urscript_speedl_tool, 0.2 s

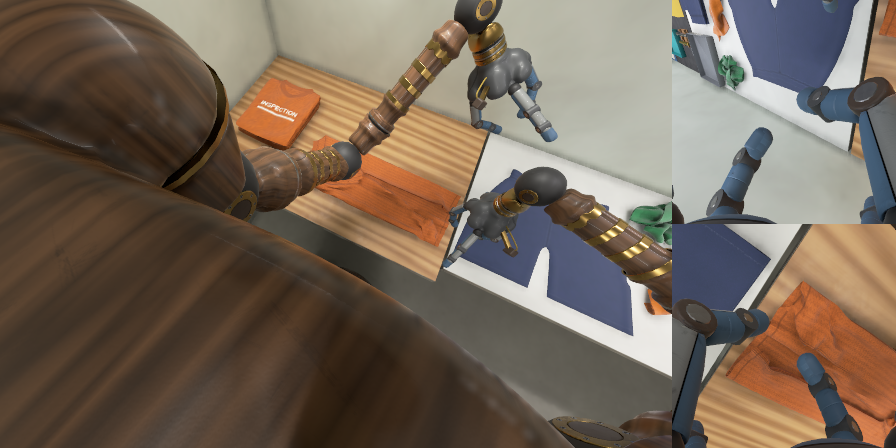R 421 699 229, -1 100 0, -80 0 61, 44, tips 0 -32 179, 146 0 157, 0 32 179, -146 0 158. L 459 472 460, 64 70 -32, -77 54 -35, 39, tips 0 30 179, 146 0 158, 0 -29 179, -146 0 158. Base. Head 38 70. Camera 1657, 0 94 33, 100 0 0

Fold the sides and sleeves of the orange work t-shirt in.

speedl(in_tool([0.000, 0.000, 0.000, 0.00, 0.00, 0.00]), a=5) # right
rq_move(197) # right
set_thumb([0.000, 0.000, 0.000]) # right
set_index([0.000, 0.000, 0.000]) # right
set_middle([0.000, 0.000, 0.000]) # right
set_ring([0.000, 0.000, 0.000]) # right
speedl(in_tool([-0.056, 0.086, -0.032, -0.34, -0.06, 0.53]), a=5) # left
rq_move(203) # left
set_thumb([0.000, 0.000, 0.000]) # left
set_index([0.000, 0.000, 0.000]) # left
set_middle([0.000, 0.000, 0.000]) # left
set_ring([0.000, 0.000, 0.000]) # left
set_base([0.000, 0.000, 0.00])
set_head([0.00, 0.00])
